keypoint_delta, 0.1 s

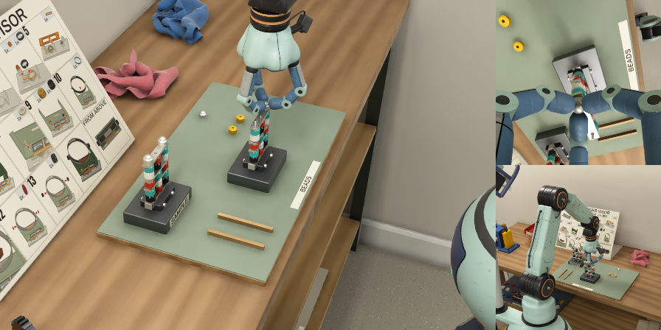R 54 688 1019, 1 100 0, 35 0 -94, 9, tips 0 -12 133, 11 6 132, -11 7 132. Base. Camera 815, 2 62 78, 100 -4 0

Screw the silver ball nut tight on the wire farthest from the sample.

R500501500513499492487499508t500504498i496498497m504497498 B500500500
